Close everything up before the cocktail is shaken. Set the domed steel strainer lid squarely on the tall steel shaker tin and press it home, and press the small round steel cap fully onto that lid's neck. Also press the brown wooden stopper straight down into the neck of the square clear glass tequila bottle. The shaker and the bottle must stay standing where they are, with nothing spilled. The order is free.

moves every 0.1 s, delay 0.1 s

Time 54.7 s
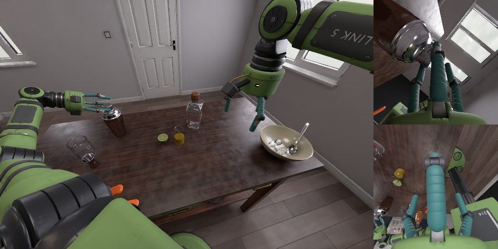C543 R545563324500600500586500449102e579519264 L403587379577543547473455585052e390576290

hold
hold
hold
hold
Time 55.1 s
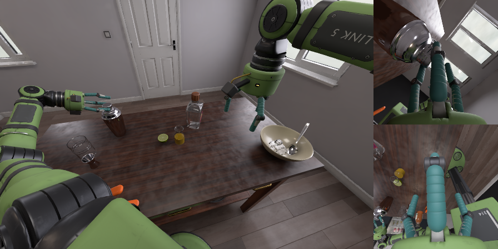C543 R545563324500600500586500449102e579519264 L403587379577543547474454585052e390576290

hold
L500500500500500499519
L500501499
L500502499500500500500
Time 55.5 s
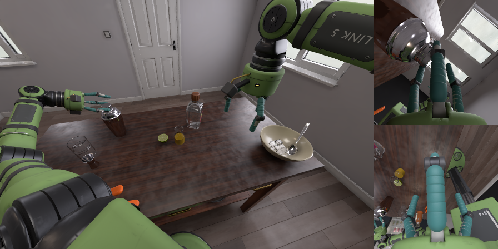C543 R545563324500600500586500449102e579519264 L403586379577543547473454585065e390575290

L499501499
L495492497
L489482494
L483469488
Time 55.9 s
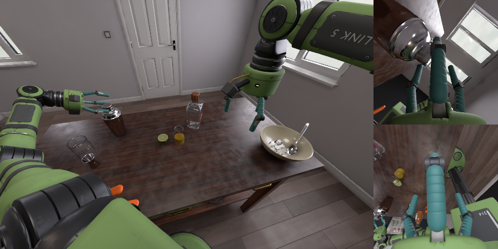C543 R545563324500600500586500449102e579519264 L402585378577543547473454585071e390575290

L478461482
L476463471
L476470461
L477480453e494508480
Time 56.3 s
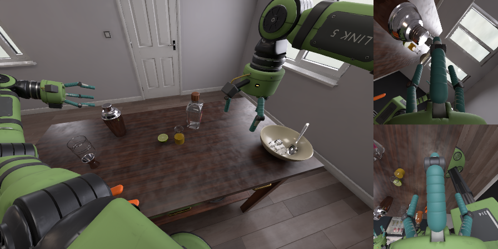C543 R545563324500600500586500449102e579519264 L394572370577543547473454585071e389571291

L478485449e493509476
L479488447e491505471
L480489449e492502473
L484490458e494500479
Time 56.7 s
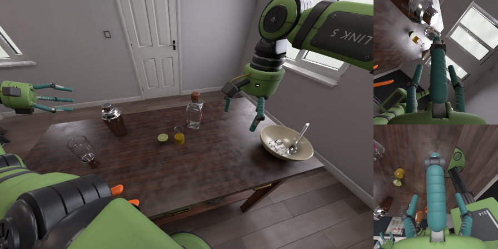C543 R545563324500600500586500449102e579519264 L386566352577543548473454585071e387574283

L488493469e496499485
L494496483e497498490
hold
hold
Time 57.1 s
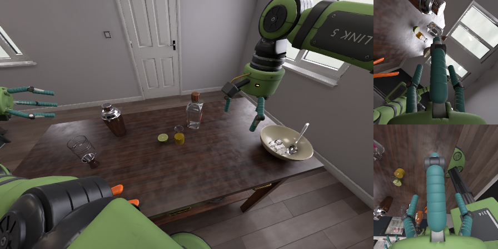C543 R545563324500600500586500449102e579519264 L382564342577543547473454585071e385574276

hold
hold
hold
hold
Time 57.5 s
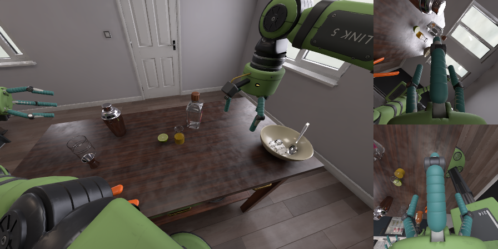C543 R545563324500600500586500449102e579519264 L382563342577543547473454585071e385574276

hold
hold
L500500500
hold
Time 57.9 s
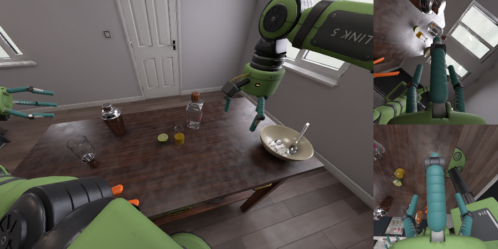C543 R545563324500600500586500449102e579519264 L382563342577543547473454585071e385573276

hold
hold
hold
hold
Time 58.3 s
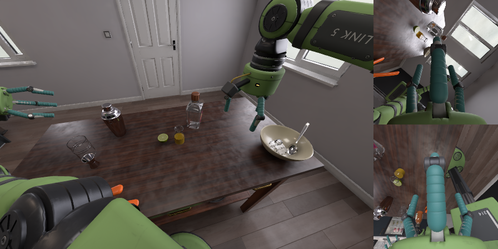C543 R545563324500600500586500449102e579519264 L382563342577543547473454585071e385573276

done
